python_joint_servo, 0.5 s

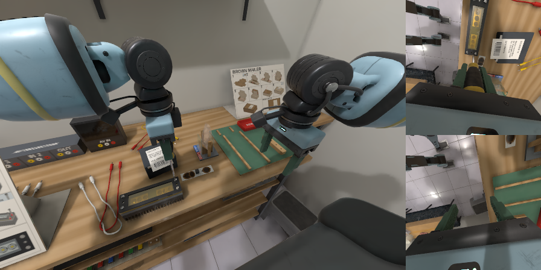R joints 134 71 -85 133 -71 101 -26, 350 -301 191, -1 0 -100, 100 0 -1, 75. L joints 139 7 -94 87 112 -90 -14, 461 -34 215, 0 0 -100, 100 -6 0, 29. Torso joints 406. Base. Head -21 39. Camera 193 -31 472, 72 -28 -63, -36 -93 0
right.servo_j([2.334, 1.240, -1.491, 2.315, -1.242, 1.767, -0.459])
right.gripper.move(0.075)
left.servo_j([2.422, 0.123, -1.642, 1.510, 1.956, -1.569, -0.252])
left.gripper.move(0.029)
torso.move(0.406)
base.move(0.000, 0.000, 0.000)
head.move(-0.368, 0.684)

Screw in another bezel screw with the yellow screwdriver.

left.servo_j([2.544, 0.114, -1.768, 1.564, 2.078, -1.454, 0.879])
left.gripper.move(0.000)
